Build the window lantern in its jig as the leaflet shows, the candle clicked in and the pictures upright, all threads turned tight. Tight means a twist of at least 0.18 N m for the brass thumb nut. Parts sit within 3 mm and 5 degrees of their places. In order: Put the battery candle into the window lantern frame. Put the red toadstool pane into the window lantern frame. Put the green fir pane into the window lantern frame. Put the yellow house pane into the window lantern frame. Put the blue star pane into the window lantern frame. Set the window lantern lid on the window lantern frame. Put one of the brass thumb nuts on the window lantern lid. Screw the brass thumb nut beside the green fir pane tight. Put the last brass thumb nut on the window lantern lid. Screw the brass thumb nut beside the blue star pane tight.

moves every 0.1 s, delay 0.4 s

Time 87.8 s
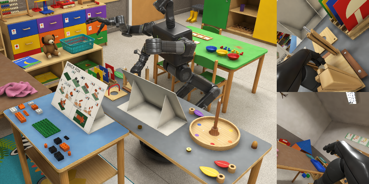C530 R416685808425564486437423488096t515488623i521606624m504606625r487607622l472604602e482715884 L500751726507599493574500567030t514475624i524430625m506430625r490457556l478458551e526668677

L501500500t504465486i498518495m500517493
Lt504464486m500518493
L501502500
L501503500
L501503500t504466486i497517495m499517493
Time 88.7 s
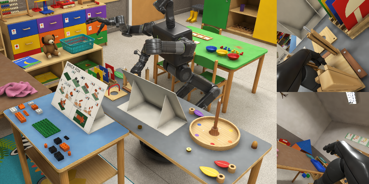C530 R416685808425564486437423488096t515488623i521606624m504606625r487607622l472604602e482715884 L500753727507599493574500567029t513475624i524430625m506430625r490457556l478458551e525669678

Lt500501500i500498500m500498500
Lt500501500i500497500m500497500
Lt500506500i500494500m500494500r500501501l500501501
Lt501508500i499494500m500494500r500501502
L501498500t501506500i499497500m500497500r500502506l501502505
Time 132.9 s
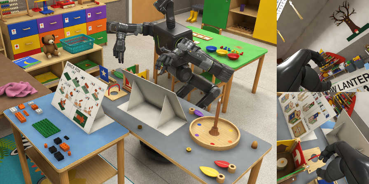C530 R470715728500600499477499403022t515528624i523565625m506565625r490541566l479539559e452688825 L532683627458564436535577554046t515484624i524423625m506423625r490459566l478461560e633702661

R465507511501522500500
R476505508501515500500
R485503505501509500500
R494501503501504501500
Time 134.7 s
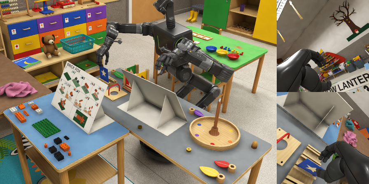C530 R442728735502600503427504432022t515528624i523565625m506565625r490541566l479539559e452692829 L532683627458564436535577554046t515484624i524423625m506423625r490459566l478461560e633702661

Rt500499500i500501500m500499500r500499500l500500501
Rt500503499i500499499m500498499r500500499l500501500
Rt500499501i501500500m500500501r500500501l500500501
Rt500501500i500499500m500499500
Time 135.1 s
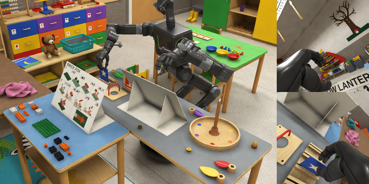C530 R442733735502600503427504432017t515531624i523563625m506563625r490541566l479539559e452694830 L532683627458564436535577554046t515484624i524423625m506423625r490459566l478461560e633702661

Rt500502501i500498501m500497501
R501500501t500504500i500497500m500495500
Ri500496500
Rt500504500i500495500m500495500
Rt500504500i500496500m500495500
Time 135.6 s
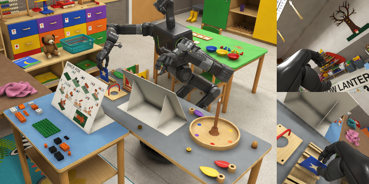C530 R442733735502600503427504432013t515533624i524562625m506561625r490540566l478539560e453694830 L532683627458564436535577554046t515484624i524423625m506423625r490459566l478461560e633702661

Ri500495500m500495500
Rt500504500i500495500m500495500
Rt500499500i500495500m500500499
R500496501t500504499i499499500m500498499
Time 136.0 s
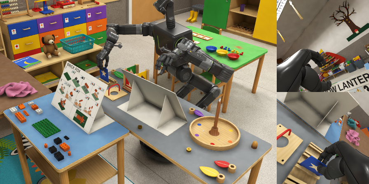C530 R443733735502600503427504432003t515538624i524556625m506555625r490540566l478539560e452694830 L532683627458564436535577554046t515484624i524423625m506423625r490459566l478461560e633702661

R500491501t501509497i499499499m499497498r500500498l501500498
R500481501t501514495i499497497m499494497r500500497e500488499
R500470501499500500500t501512496l501501497e500482498
R500458501499501501500i499495498m500493497r500500497
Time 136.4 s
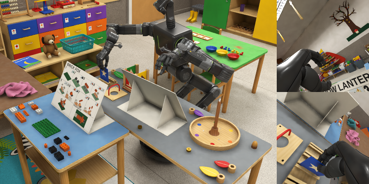C530 R443733735502600503427504432001t515537625i524553626m507553625r490540566l478539560e453694830 L532683627458564436535577554046t515484624i524423625m506423625r490459566l478461560e633702661

R501450501r500500497l501500497
R504446501499500502500r500500497l500500498
R509449502
R518455502499500502500m499494497r500500497l500500498
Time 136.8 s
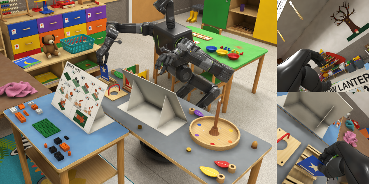C530 R442722735502600502427503432000t515540624i524554625m506553625r490540563l479540557e452688829 L532683627458564436535577554046t515484624i524423625m506423625r490459566l478461560e633702661

R527460501e505473491
R537466501500500502500
R545472502r500501498l500501498
R550476502499500501500
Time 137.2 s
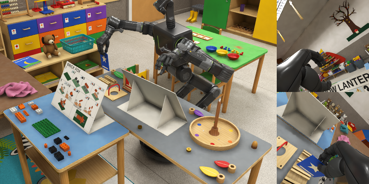C530 R446701735500600501427501432000t515539624i524554625m507552625r490540560l479540554e453678826 L532683627458564436535577554046t515484624i524423625m506423625r490459566l478461560e633702661

R551477501499500501500
R551478501499500502500r499501499l500501499e511472484
R550480501e516463487
R549487502500500501500e517465488
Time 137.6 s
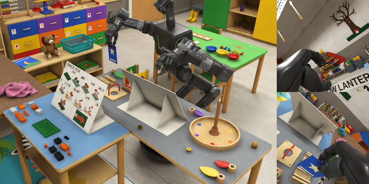C530 R464688735497600501426498432000t515539624i524554625m506552625r490541557l479540552e456668821 L532683627458564436535577554046t515484624i524423625m506423625r490459566l478461560e633702661

R548497502499499501500r500502499e519467489
R546510502499499501500e517476485
R543521501499500501500e513486479
R538528501500500501500e513489477
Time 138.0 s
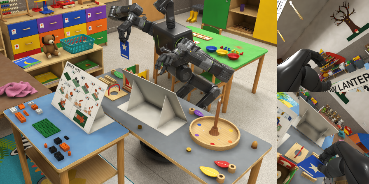C530 R485681735495600499426496432000t515539624i524554625m506552625r490542556l478541551e462654815 L532683627458564436535577554046t515484624i524423625m506423625r490459566l478461560e633702661

R533529501500500501500e516485481
R525523502e514488485
R517515502
R509507501500500500500
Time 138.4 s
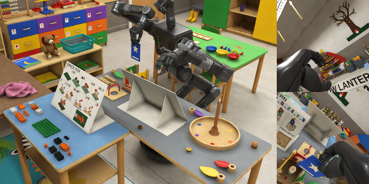C530 R503689735492600499427493432000t515539624i524554625m506552625r490543556l478541551e468646808 L532683627458564436535577554046t515484624i524423625m506423625r490459566l478461560e633702661

hold
R500500501
hold
hold
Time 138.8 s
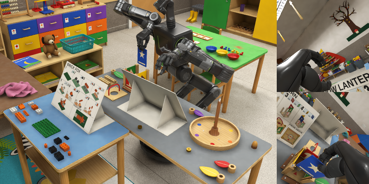C530 R511696735491600498427493432000t515539624i524554625m506552625r490543556l478541551e472643803 L532683627458564436535577554046t515484624i524423625m506423625r490459566l478461560e633702661

R499499502499499500500
R498500502499498499500
R498502503499497497500
R497503503499496496500
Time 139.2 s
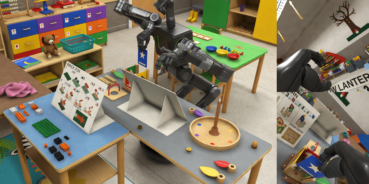C530 R511696735491600498427493432000t515539624i524554625m506552625r490543556l478541551e472643802 L532683627458564436535577554046t515484624i524423625m506423625r490459566l478461560e633702661

R497502503499496497500
R497501502499497498500
hold
hold
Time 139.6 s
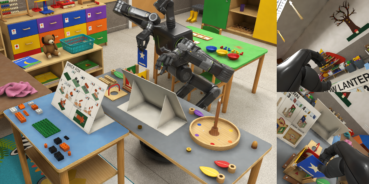C530 R511697735495600497429494429000t515539624i524554625m506552625r490543556l478541551e469646805 L532683627458564436535577554046t515484624i524423625m506423625r490459566l478461560e633702661

hold
R500500502
R500501502
R500503502
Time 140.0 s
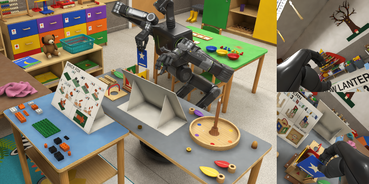C530 R510698735497600496431495428000t515539624i524554625m506552625r490543556l478541551e467647807 L532683627458564436535577554046t515484624i524423625m506423625r490459566l478461560e633702661

R500504502501500501500
R499504502
R499503502t499511496
R501504500501500501500
R502504499502500502500
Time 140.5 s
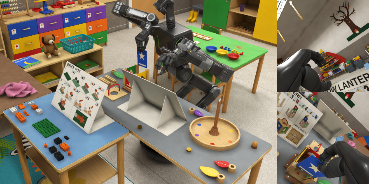C530 R510699736497600496431495428000t515539624i524554625m506552625r490543556l478541551e467648806 L532683627458564436535577554046t515484624i524423625m506423625r490459566l478461560e633702661

R503502498502500502500
R502501498
hold
hold
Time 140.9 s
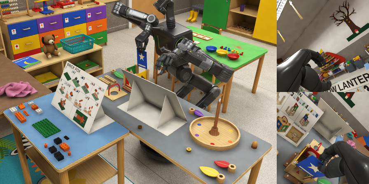C530 R510701736495600498431495427000t515539624i524554625m506552625r490543556l478541551e468648804 L532683627458564436535577554046t515484624i524423625m506423625r490459566l478461560e633702661

hold
R501504501500500501500
R502511500501501502500
R502521500
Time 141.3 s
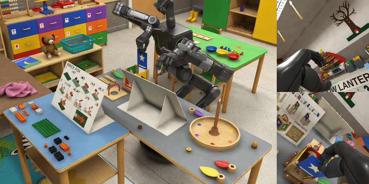C530 R511702735494600499431495427000t515539624i524554625m506552625r490543556l478541551e469648803 L532683627458564436535577554046t515484624i524423625m506423625r490459566l478461560e633702661

R501529499 L500499501
R500535500
R500538501
R500537501500500501500e500513484
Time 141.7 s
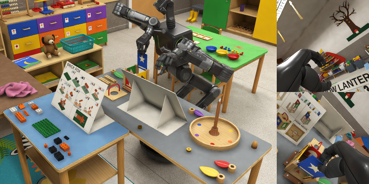C530 R511707735492600501431495428000t515539624i524554625m506552625r490543556l478541551e469649800 L532683627458564436535577554046t515484624i524423625m506423625r490459566l478461560e633702661

R501535501
R501527501
R500519501
R499510501
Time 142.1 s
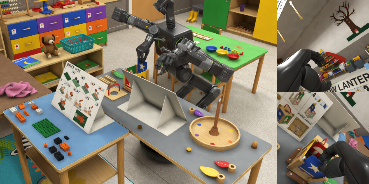C530 R511723734492600501431495428000t515539624i524554625m506552625r490543556l478541551e468655793 L532683627458564436535577554046t515484624i524423625m506423625r490459566l478461560e633702661

R500505501
hold
Rt501511496i499496498m499493496
hold
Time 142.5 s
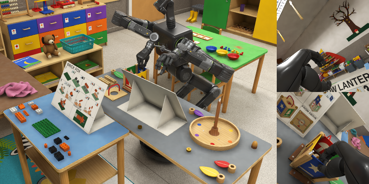C530 R511732734491600501431494428000t515539624i524554625m506552625r490543556l478541551e468660790 L532683627458564436535577554046t515484624i524423625m506423625r490459566l478461560e633702661

hold
R500499501t500505498i500498499m500497498
Rt499500500i500500501m501500500
Rt500499500i500501500m500501500
Rt500499500i500501500m500502500
Rt500498500i500502500m500502500
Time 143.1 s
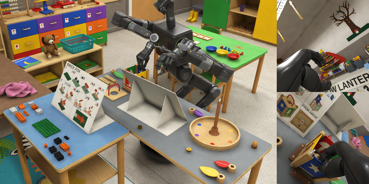C530 R511732734491600501431494428000t515539624i524554625m506553625r490543556l478541551e468660789 L532683627458564436535577554046t515484624i524423625m506423625r490459566l478461560e633702661

R499498501t500497500i500503500m500503500
R500494502t500493500i500507500m500509500r500498504l500499503
R500490502
R500483501i500505500r500498507l501498506
R500478501
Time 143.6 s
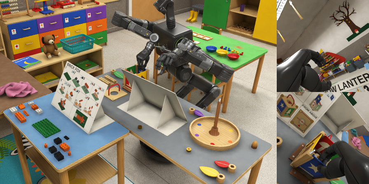C530 R511732734491600501431494428004t515536624i524556625m506555625r490543556l478541551e468660790 L532683627458564436535577554046t515484624i524423625m506423625r490459566l478461560e633702661

R500480501l500500503
R500487501r500500502l500500502
R500493501r500500502
Rr500500502
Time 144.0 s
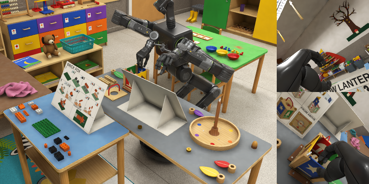C530 R511726734491600501431494428017t515531624i524563625m506563625r490541562l479539557e468657792 L532683627458564436535577554046t515484624i524423625m506423625r490459566l478461560e633702661

Rr500500502l501500501
hold
R499499501
R497495499499497500500
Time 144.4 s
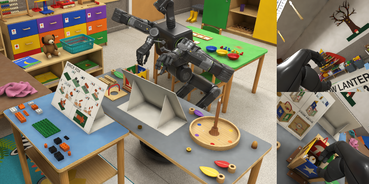C530 R511722734491600501431494428018t515530624i524563625m506563625r490541565l478539559e468655793 L532683627458564436535577554046t515484624i524423625m506423625r490459566l478461560e633702661

R493490497498493501500t500499500i500501500m500501500
R486482494495487502500
R479474491493481502500t500498500i500502500m500501500e484501542
R473470488492476502500t500499500m500501500
R468469485490472503500t500498500i500502500m500502500
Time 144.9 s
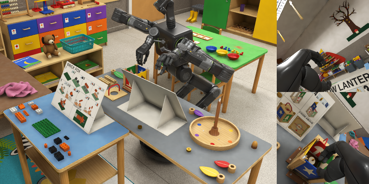C530 R510720733491600499434493425018t515530624i524563625m506564625r490541566l479539559e467655796 L532683627458564436535577554046t515484624i524423625m506423625r490459566l478461560e633702661

R464479483489470502500t500499500
R461490482489470501500t500498500
R461503482490472500500i500501500m500501500e489535534
R463512482490474500500e494526522
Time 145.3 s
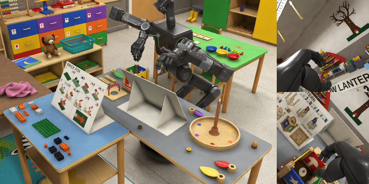C530 R499709728490598485462482409022t515528624i524565625m506565625r490541566l479539559e459659816 L532683627458564436535577554046t515484624i524423625m506423625r490459566l478461560e633702661

R466517484491477499500i500501500m500501500
R470518486492480498500
R473518487492481498500e494545496
R474520488493481498500t500499500i500501500m500501500e496561488
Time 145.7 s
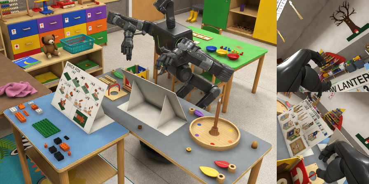C530 R484709719499595469502469405025t515527624i524567625m506567625r490541566l479539559e455672831 L532683627458564436535577554046t515484624i524423625m506423625r490459566l478461560e633702661

R473525487493479497500e502574477
R472528486492477497500e509572466
R472531487492476496500e513556458
R474531487493477496500
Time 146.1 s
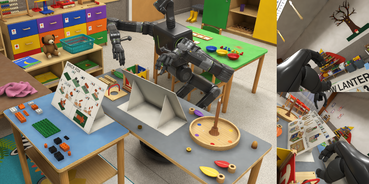C530 R472717713512591460526459413026t515527624i524567625m506567625r490541566l479539559e452691830 L532683627458564436535577554046t515484624i524423625m506423625r490459566l478461560e633702661

R480523490494482497500
R487515494496488498500
R493508499498494499500
hold
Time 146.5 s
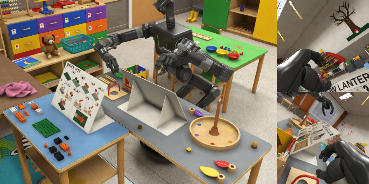C530 R461729707532585458550448431027t514526624i524568625m507568625r490541566l479539559e457714813 L532683627458564436535577554046t515484624i524423625m506423625r490459566l478461560e633702661

hold
R500499501
hold
R501502500
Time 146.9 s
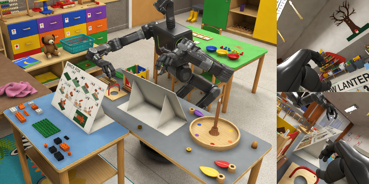C530 R458734705539583459556444439027t514526624i524568625m507568625r490541566l479539559e459716804 L532683627458564436535577554046t515484624i524423625m506423625r490459566l478461560e633702661

R502506499
R504514497
R506521495t501501500m500499500
R507523494t501503500i500499500
R508522493t501500500i500500501
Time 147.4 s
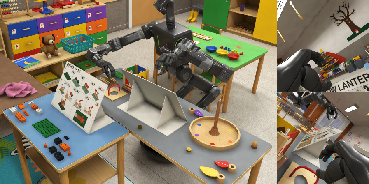C530 R458735705538583459556444439027t514526624i524568625m507568625r490541566l479539559e460716804 L532683627458564436535577554046t515484624i524423625m506423625r490459566l478461560e633702661

R507518494499500501500t500500501i499500500
R507514495t500504499i500498499m500497499r500500499
R505508496t500503500i500495500m500497500r500499500
R504506497t500503499i500498500m500499500
